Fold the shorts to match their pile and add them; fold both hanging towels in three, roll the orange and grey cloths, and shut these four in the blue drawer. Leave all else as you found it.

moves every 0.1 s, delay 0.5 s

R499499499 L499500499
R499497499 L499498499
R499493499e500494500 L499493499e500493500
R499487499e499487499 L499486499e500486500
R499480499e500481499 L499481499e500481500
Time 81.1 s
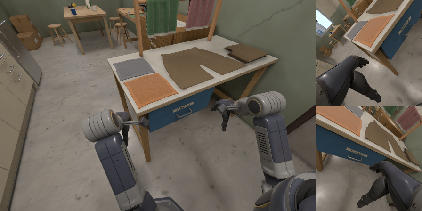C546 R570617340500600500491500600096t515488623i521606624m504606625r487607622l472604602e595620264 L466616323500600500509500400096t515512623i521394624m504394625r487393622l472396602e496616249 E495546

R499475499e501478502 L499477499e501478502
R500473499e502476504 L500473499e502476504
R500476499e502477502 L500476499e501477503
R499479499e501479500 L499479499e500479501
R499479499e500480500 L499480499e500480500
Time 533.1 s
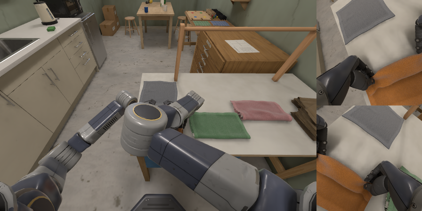C548 R524650341484590459500541591003t515532625i521550626m502550625r487547622l472549609e491560284 L479650343516590460500459409003t514469625i522450626m504451626r488453622l472451609e416612285 E500548

R501493503513500500500 L500493503512500500500
R501494503514500500500 L500494503513500500500
R501494503514500500500 L500494503514500500500e496506487
R501495503514500500500 L500494503514499500500e496506486
R501496502514500500500 L500495502515499500500
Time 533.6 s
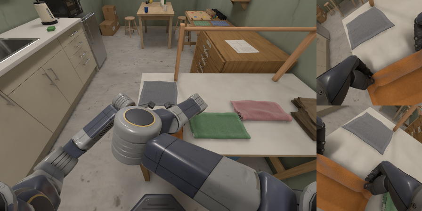C548 R524645344484596477500523597004t515533626i519552626m503552627r487547622l472549609e488558279 L479646344515596477499476403004t513468626i517449626m502450626r488453622l472451609e413615281 E500548

R501498500515500500500t503529489i500482493m500490495 L501497500515500500500
R501499498515500500500 L501499498515500501500
R501500496515500501500t503532486i499480491m501488493e496528478 L501500496515500501500
R500500495515500501500t502526490i498484493m502490495 L501500495514500500500
R500500494514500500500i497484493 L500500494514500500500
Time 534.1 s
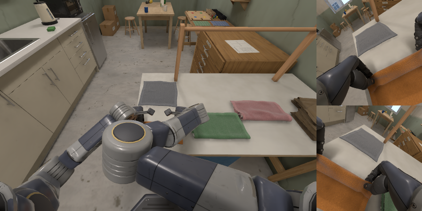C548 R524642347485599502500498600004t515533626i519553626m504552627r487547622l472549609e484564271 L478642348516599502500502400004t514468626i517449626m503450627r488453622l472451609e412619272 E500548

R501500493514500500500 L500500493514500500500e502508468
R501500493514500501500 L501501493514500500500e500505471
R501500493514500501500 L501501493513500500500
R501501493513500500500 L501501493512500500500
R501502493512500500500i498482493 L501502492512500500500
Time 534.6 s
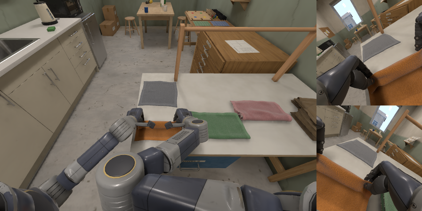C548 R524642347485594529500471596003t517534625i525552626m504553628r487547622l472549609e482580257 L478642348515595528500528404004t514467626i517448626m503449627r488453622l472451609e414626256 E500548

R500503492511500501500 L500503491511500500500
R500503492510500501500 L500503491510500500500
R500503492510500500500e510513480 L500504492509500500500t503473490e491495494
R500503493509500500500e507508486 L501504493509500501500e490494499
R501503495506501500500e504505491 L501502495507500501500e493496500
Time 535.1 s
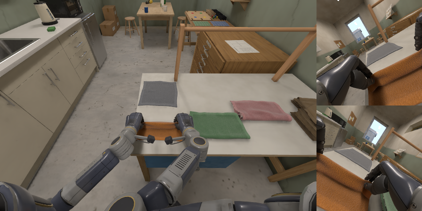C548 R524642345485585551499448586003t516535625i522554627m504553628r487547622l472549609e486596240 L478642345516585550500551414003t514467625i517448626m503449627r488453622l472451609e413627243 E500548

R501501497e502502496 L500500497503500500500
Re501501500
hold
hold
R501500497502499500500e499499501 L501500497502500500500
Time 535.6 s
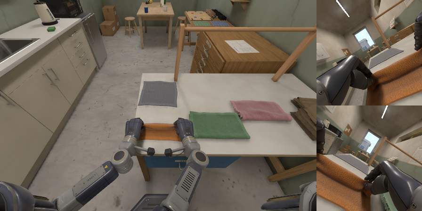C548 R524644342484574565500434575003t516535625i522553626m504553628r487547622l472549609e491602231 L479644342515575565499566424003t514467625i517448626m503449627r488453622l472451609e408625240 E500548

R501501494504499500500e499497500 L501501495503500500500e494496503
R501501492504500501500e498497499 L501502493504500500500e492494505
R501502491504500501500e498497499 L501502492505500500500e492495505
R501503491505500500500e498497501 L501502492505500500500e493495505
R501503491505500500500e498497502 L501503491504500500500e493495506
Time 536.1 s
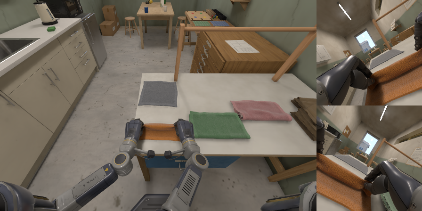C548 R524644341485572567500432573003t516535625i522553626m504553628r487547622l472549609e491602230 L478644341516573567500568426003t514467625i517448626m503449627r488453622l472451609e408624239 E500548

R501503491e497496503 L501503491503500500500e493495507
R501504491501500500500e496495504 L501503491502500500500e494495507
R501504491501500500500e497495504 L501504491e495496504
R501504491e498497502 L500504492501500500500
R501504492e505504489 L501504492
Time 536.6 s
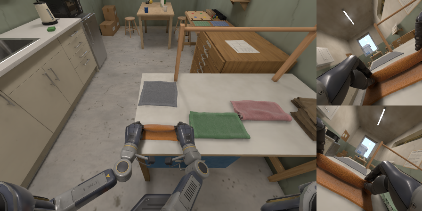C548 R524645336484567573500426568003t516535625i522553626m504553628r487547622l472549609e490600230 L479645337516567572500573432003t514467625i517448626m503449627r488453622l472451609e403621242 E500548

R500504493e512511477 L501503493499500500500e497497504
R501502495499500500500e513512477 L500503493e495496509
R501501497e510509484 L501502495e495495511
R501500498500500500500e506504492 L501501497e498497508
hold
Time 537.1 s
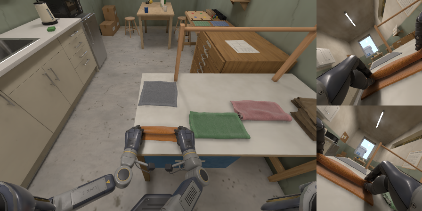C548 R525648332484566573500426567003t516535625i522553626m504553628r487547622l472549609e489599230 L479648333516566573500574433003t514467625i517448626m503449627r488453622l472451609e401620244 E500548

hold
hold
R500499500492500500500t501521493i498486495m500491495r500502500l500502500e490490510 L499498500492499501500t503477492i503515495m501507496r499498500l500497500
R500499502484500500500t500506497i499500499m500504498r500508500l498512501 L499497501484499501500t502492496i504502499m500494498r500492500l498489501
R501498503481500500500t499489499i499516500m500519499r498526502l499523501 L499497502481500500500t500509499i503483500m500478501r498473502l499477501
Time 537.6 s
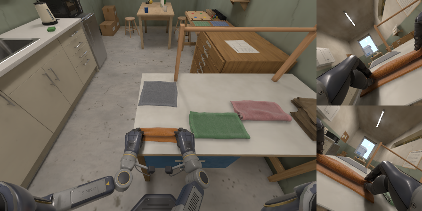C548 R524648331484567573500426568003t516535625i522553626m504553628r487548622l472549609e493603222 L479649332516567572500573432003t514467625i517448626m503449627r488453622l472451609e399618248 E500548

R501497502481500500500t499483499i499520499m501520498r500526500l500524500 L500497502481500500500t499514499i501477500m500477499r499472501l500476500
R501497502481500500500t500482499i498522497m501518498 L501497502481500500500t499516499i501476497m501480498r501481500l501485499
R501498502482500500500t500489500i499514498m500508498l501509499 L502498502482500500500t500510500i500486498m501492498r501493498l501492499
R501499501482500500500t500497500i499505499l501504499 L502498501483500500500i500496500l501496499
R501499500483500500500 L501498500483501500500t500500501r500499499
R501499499485500500500 L501498499484501500500t500499500
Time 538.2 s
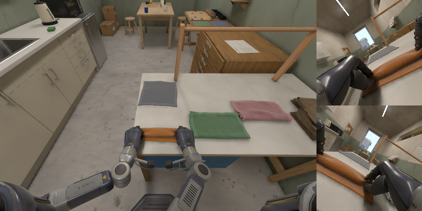C548 R524648332484583553500446584023t515528624i522564627m504568627r486568624l471569610e487596230 L478648332515584553500553415023t515473624i521437627m503432627r486431624l471431611e399618248 E500548

R501499499486500500500 L501499498486500500500i500501500l500499500
R501499498488500500500 L501499498488500500500
R501499497490500500500i500499501 L501499497490500500500
R501500496492499500500m500499501 L501499496493500501500
R501500495495499500500 L501499495495500501500
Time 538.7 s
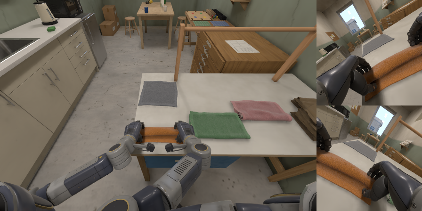C548 R524648332484595527501473596043t515518624i521576625m504576625r487576622l472578609e480580248 L478648332515595526500526404043t515483625i521424626m504424625r487424621l472423609e402619255 E500548

R501499494497500500500m500499500 L501499495497500500500
R501499494497500500500 L501499495498500500500
R501500495 L501500495
R501500496 L501500495
hold
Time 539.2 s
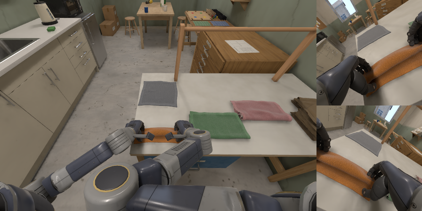C548 R524647330484598508500492600042t515518624i520575626m504576625r487576622l472578609e480571257 L478647330515599508499508400042t515482624i521425626m504424625r487424621l472422609e405619261 E500548

R501500497
hold
Rm501500500
hold
hold
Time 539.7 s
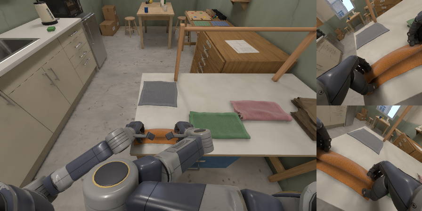C548 R524647328484599505500495600042t515518624i520575626m504575625r487576622l472578609e480570257 L478647328515599505499505400042t515482624i521425626m504424625r487424621l472422609e405619260 E500548

R500496500499500500500t500502500i500498500r500494500l500494500
R500492501497500500500t501512499i500493499m499497500e499485507
R500490501496500499500t500503500i500497500m499499500l500496500e501480510
R501491503495500499500t501512498i500493499m500496500r500496500l500497500
R501492507492500500500t499496500i501502500m500499500r500503500l500503500
R501493511491500501500t499496501l500503500 L501500498
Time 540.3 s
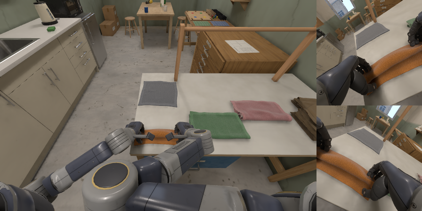C548 R524647327484599504500496600042t515518624i520575626m505575625r487575622l472577609e479569257 L478647328515599505499505400042t515482624i521425626m504424625r487424621l472422609e405619260 E500548

R501495513492500500500
R501499512492500500500
R500501512493500500500
R501502511494500500500e508494517
R501503510496500500500e507496515
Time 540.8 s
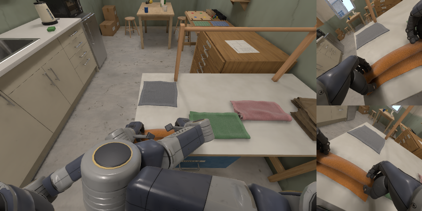C548 R524643330484598492500508600032t515524624i521571625m504572625r487572622l472574609e481558265 L478648328515599505499505400042t515482624i521425626m504424625r487424621l472422609e405619260 E500548

R501503508497500500500
R501502504498500500500
hold
hold
hold
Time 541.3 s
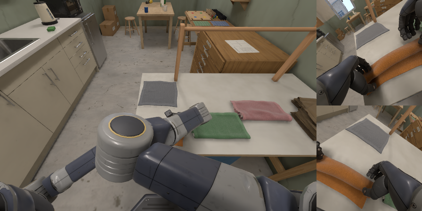C548 R524643337485597480500520598036t515521625i521572625m504572625r487573622l472575609e485554275 L478648327515599505499505400042t515482624i521425626m504424625r487424621l472422609e405619260 E500548

R501502499 L500496500499500500500t500497500i500502500r500506500l500506500e502506506
R501505500 L500492500497499499500t501488498i500507499m500503499e503505509
R501506500 L501491500496500499500t500497500i500502500m500501500
R501505500 L501491502496500500500t501487498i500507499m500504500r500503500l500503500
R501506500499500500500 L500493504495500500500t499504501i500499500m500502501r500498500l500498500
R501505500 L500493507494500500500i500499500r500497500l500497500
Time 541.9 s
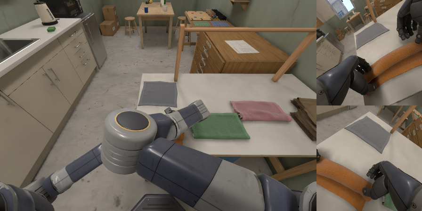C548 R524644338485596478500522598036t515521625i521572625m504573625r487573622l472575609e486555276 L478648327515599505499505400042t515482624i521425626m504424625r487424621l472422609e405620260 E500548

R501504500 L501495510493500500500
L501497512492500500500
R501501499 L501499514493500500500
R501501499 L501500514494500500500
L501502513494500500500
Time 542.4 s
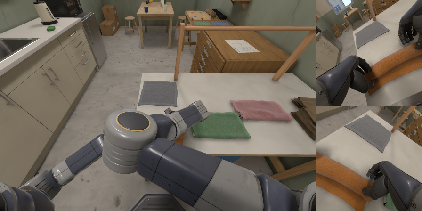C548 R524646338485596477500523597036t515521625i521572625m504573625r487573622l472575609e487556277 L478642329516599496500496400029t515473624i521430625m504428625r487429621l472427609e406618267 E500548

R501500499 L501503511494500500500
L501505507496500500500
R501500499 L500506503498500500500
L501507501
L501508500
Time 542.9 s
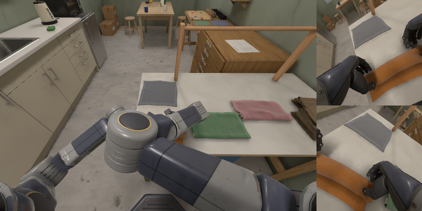C548 R525648338485596477500523597036t515521625i521572625m504573625r487573622l472575609e487557277 L478642336516597483500483401035t515478624i521428625m504428626r487427621l472425609e409614277 E500548

R501500499 L501508499
L500508499
hold
R500500499
hold
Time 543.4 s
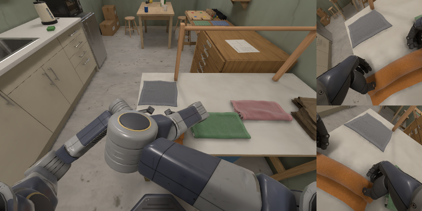C548 R525648338485596477500523597036t515521625i521572625m504573625r487573622l472575609e487557277 L478645338516596477499477403035t515478624i521428625m504428626r487427621l472425609e410614279 E500548

hold
L501500499t501501500
R501501499 L501501499
R501502499 L501503499
L501503499
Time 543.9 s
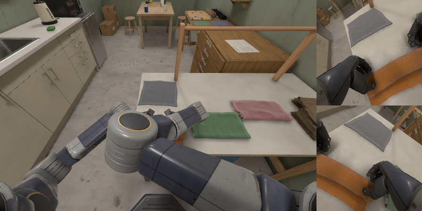C548 R524648338485596477500523597036t515521625i521572625m504573625r487573622l472575609e487557277 L478648338516596477499477403035t515478624i521428625m504428626r487427621l472425609e410615277 E500548

R500501498 L501503498
R500502498 L502503498
L502503498
R501501499t500500499
R501502499
hold
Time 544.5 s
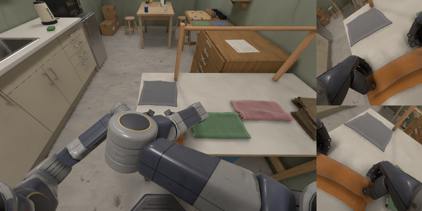C548 R524649338485596477500523597036t515521625i521572625m504573625r487573622l472575609e487558277 L478649338516596477499477403036t515479624i521428625m504428626r487427621l472425609e410615277 E500548

Lm499499500
hold
Rt501501500 Lm499498501
Rt500503500i500496500m500497500r500495500l500495500 L501502498t500496500i500503500m500503501r500504500l500505500
R501501499498500501500m500496500l500494500 L501502498497499500500t500495500i500504500m500504501
R500501499496500501500t500503500i500496500r500494500 L501502499495499500500i500504500r500504500l500505500
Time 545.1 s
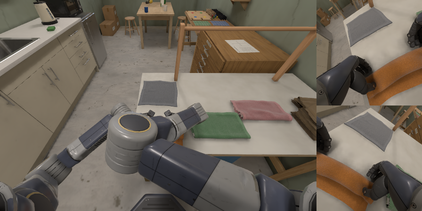C548 R524649338485596478500523597036t515521624i521572625m504572625r487573622l472575609e487559277 L479650339516596478499478402035t515479624i521428625m504428625r487427621l472425609e410616277 E500548

R500501500495500500500t500503500i500496500m500496500r500495500l500495500 L501502500494500500500t500495500i500504500m500504500r500504500l500505500
R501500500494500500500t500503500i500496500m500496500r500495500l500495500 L501502500494500500500t500495500i500504500m500504500r500504500l500505500
R501500500494500500500t500504500i500496500m500497501r500495500l500495500 L501502499495500500500t500495500i500504501m500504501r500504500l500505500
R501500501495501500500i500496500m500497501r500495500l500495500 L501502499495500500500t500494500i500504500m500504501r500504500l500505500
R500501500495500500500t500504500i500496500m500496500r500495500l501495500 L501501499494500500500t500493500i500505500m500504501r500504501l500505500
R500502499495500500500t500504500i500495500m500496500r500494500l501495500 L501502499494500501500t500493499i500506499m500505500r500504500l500505500
R500503499495500500500t500505500i500495500m500496500r500494500l500495500 L501502500495500501500t500492499i500505500m500505500r500505500l500505500
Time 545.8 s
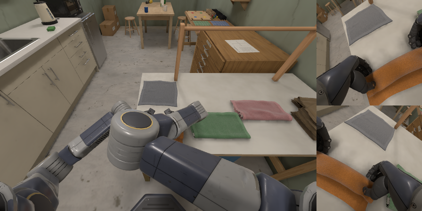C548 R524650338485594470500530595028t515523624i521566625m504566624r487565622l472567609e488558280 L479650338516594471500470405025t515475625i521434625m504435625r487434621l472433609e411614280 E500548

R500503499495500501500t500505500i500495500m500496501r500494500l500495500 L501503499495500500500t500496499i500505500m500505500r500505500l500505500
R500502499495500501500t500506500i500495500m500497501r500494500l500496500 L501502499494500500500i500505500m500505500r500505500l500505500
R501502498495500500500t500507500i500495500m500497501r500494500l500495500 L501502499494500500500i500506500m500505500r500505500l500505500
R501503498494500500500t500508500i499494500m500496501r500494500l500495500 L501503499495500500500i500506500m500505500r500505500l500505500
R501503498494500500500t500506499i499493499m500496500l500495500 L501502498495501500500i500507499m500505500r500505500l500505500
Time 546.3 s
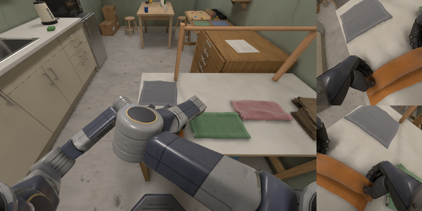C548 R524650338485591463501538592019t515526624i521561625m504560625r487558622l473560609e490558283 L479650338516591462500462408015t515472625i521440625m504442625r487439622l472440609e413612284 E500548

Rt500504499i500493499m500495500l500495500 Li500507498m500506499r500505500l501505500
Ri500493498m500495500 L501502498499500500500t500487497m500503499r500506500
R501502497i500494498m500495500 Lt502470490i499514494m501506496
R500503497t500509498i499497499m500500499 L501501497t505455480i498521490m501510494
Rt502526492i499490496m500497497 Lt506452475i497524487m501512493
